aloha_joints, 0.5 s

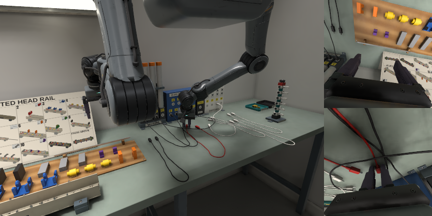R joints 18 34 -75 92 -5 -72 114, 364 -179 19, 36 -25 -90, 57 82 0, 20. L joints -26 0 0 131 34 -91 -33, 314 290 203, 25 0 -97, 0 100 0, 94. Torso joints 619. Base. Camera -411 326 428, 87 -39 -31, -42 -91 -5
[-0.458, 0.008, 0.001, 2.295, 0.587, -1.589, -0.579, 1.00, 0.313, 0.585, -1.302, 1.603, -0.090, -1.265, 1.981, 0.21, 0.619, 0.000, 0.000, 0.000]

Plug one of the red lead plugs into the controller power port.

[-0.458, 0.008, 0.000, 2.295, 0.587, -1.589, -0.579, 1.00, 0.312, 0.586, -1.300, 1.607, -0.091, -1.267, 1.981, 0.00, 0.619, 0.000, 0.000, 0.000]
